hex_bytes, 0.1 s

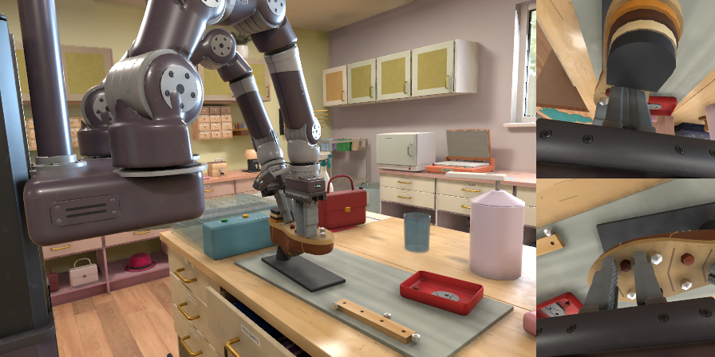R 77 236 814, 0 100 1, -48 0 88, 23. L 45 233 918, 24 86 -45, 88 0 47, 2. Base. Camera 1178, -1 14 99, 100 5 0

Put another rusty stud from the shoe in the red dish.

805803808800800800C0E800800800800800800EF1800800800
